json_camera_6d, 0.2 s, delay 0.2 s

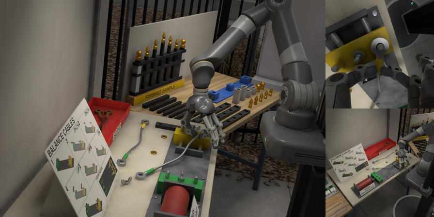R 142 113 2016, -3 96 27, 81 18 -56, 6, tips 0 -18 158, 30 95 176, 0 11 160, -30 96 176. Camera 1751, 13 -92 -38
{"arm": {"position": [0.142, 0.113, 2.016], "rotation": [0.587, -0.203, 0.784, 0.809, 0.184, -0.558], "gripper": 0.006, "thumb": [0.000, -0.018, 0.158], "index": [0.030, 0.095, 0.176], "middle": [0.000, 0.011, 0.160], "ring": [-0.030, 0.096, 0.176]}}

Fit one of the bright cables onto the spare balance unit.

{"arm": {"position": [0.142, 0.113, 2.016], "rotation": [0.587, -0.201, 0.785, 0.809, 0.184, -0.558], "gripper": 0.020, "thumb": [0.000, -0.026, 0.158], "index": [0.030, 0.104, 0.172], "middle": [0.000, 0.022, 0.160], "ring": [-0.030, 0.104, 0.172]}}
